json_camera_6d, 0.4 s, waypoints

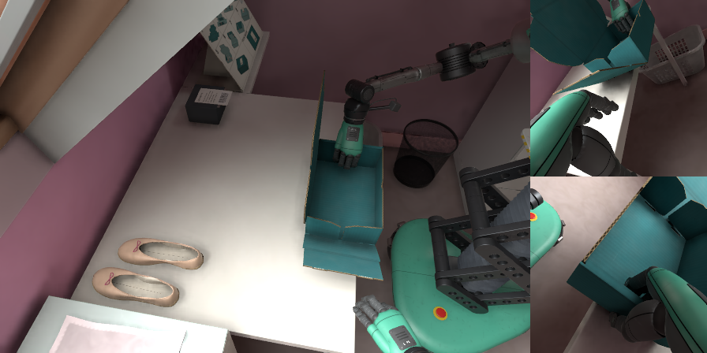R 264 -57 1081, 6 40 91, -17 91 -39, 6, tips 16 45 122, 21 65 125, 4 66 125, -12 65 121, -28 64 109. L 250 328 747, -6 43 90, 31 87 -40, 96, tips 15 12 123, 21 -104 125, 4 -107 125, -13 -107 122, -27 -101 104. Base. Camera 1539, -2 -62 -78
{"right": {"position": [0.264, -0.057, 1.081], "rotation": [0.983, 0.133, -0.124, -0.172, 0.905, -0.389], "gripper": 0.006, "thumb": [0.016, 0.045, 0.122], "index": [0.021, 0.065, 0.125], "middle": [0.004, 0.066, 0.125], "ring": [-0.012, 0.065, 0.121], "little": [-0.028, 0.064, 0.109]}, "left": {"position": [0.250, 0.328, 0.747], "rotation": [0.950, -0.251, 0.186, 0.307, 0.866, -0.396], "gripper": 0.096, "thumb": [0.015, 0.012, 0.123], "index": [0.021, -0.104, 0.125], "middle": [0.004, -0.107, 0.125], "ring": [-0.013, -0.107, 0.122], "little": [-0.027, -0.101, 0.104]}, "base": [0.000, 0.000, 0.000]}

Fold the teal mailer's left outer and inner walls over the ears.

{"right": {"position": [0.265, -0.056, 1.085], "rotation": [0.983, 0.136, -0.123, -0.172, 0.913, -0.371], "gripper": 0.000, "thumb": [0.017, 0.058, 0.117], "index": [0.021, 0.058, 0.123], "middle": [0.004, 0.063, 0.124], "ring": [-0.013, 0.062, 0.121], "little": [-0.028, 0.064, 0.109]}, "left": {"position": [0.204, 0.270, 0.772], "rotation": [0.980, -0.165, 0.110, 0.192, 0.927, -0.323], "gripper": 0.096, "thumb": [0.015, 0.012, 0.123], "index": [0.021, -0.106, 0.124], "middle": [0.004, -0.107, 0.126], "ring": [-0.013, -0.107, 0.122], "little": [-0.028, -0.105, 0.102]}, "base": [0.000, 0.000, 0.000]}
